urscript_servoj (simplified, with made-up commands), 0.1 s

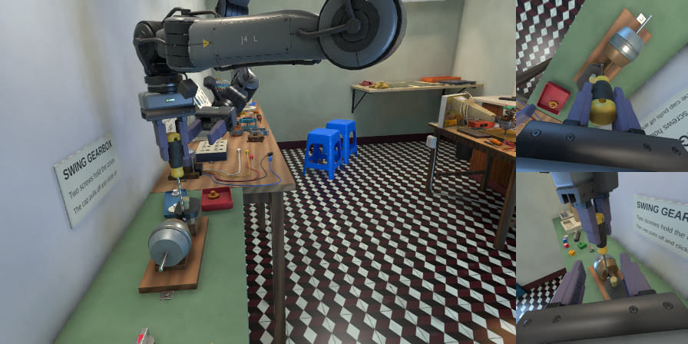R joints 37 41 -124 96 39 13 -141, 259 -19 235, 32 91 -26, 94 -33 1, 52. L joints -14 7 -28 111 -9 -95 -22, 295 85 231, 0 -1 -100, 86 51 0, 30. Torso joints 729. Base. Camera 120 704 409, 1 -94 -35, -100 1 -4
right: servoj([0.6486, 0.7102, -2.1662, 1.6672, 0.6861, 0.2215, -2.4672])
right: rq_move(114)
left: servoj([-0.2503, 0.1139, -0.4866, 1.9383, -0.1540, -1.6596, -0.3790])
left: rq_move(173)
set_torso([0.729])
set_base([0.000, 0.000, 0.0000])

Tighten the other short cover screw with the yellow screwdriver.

left: servoj([-0.2330, 0.1493, -0.5541, 1.9406, 0.0316, -1.6571, -0.0408])
left: rq_move(254)
set_base([0.000, 0.000, -0.0002])
